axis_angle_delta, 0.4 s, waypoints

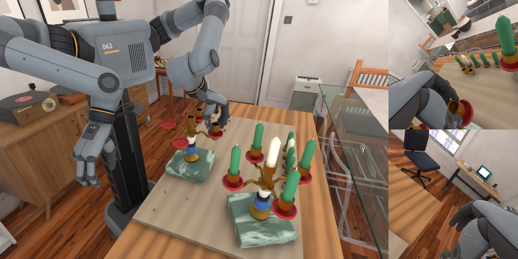R 415 -300 180, 0 0 -100, 37 -93 0, 49, tips 16 14 123, 27 80 125, 6 80 124, -13 40 67. L 525 42 216, -1 1 -100, -29 -96 0, 21, tips 15 -27 123, 25 -66 125, 6 -63 124, -13 -41 61. Base. Camera 868 -442 567, -57 63 -53, 75 67 -1

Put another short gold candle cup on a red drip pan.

right position: 0.2 0.0 -0.1; rotation: -0.18 0.98 -0.02 0.1; gripper: 4.9; thumb: 0.0 0.0 0.0; middle: 0.0 0.0 0.0; ring: 0.0 0.0 0.0
left position: 0.5 -0.4 -0.1; rotation: 0.00 -0.01 -1.00 51.0; gripper: 0.6; thumb: 0.4 -0.9 -0.2; index: 0.0 0.5 -0.1; middle: 0.0 0.3 -0.1; ring: 0.0 -0.1 -0.3
base: 0.0 0.0 0.0
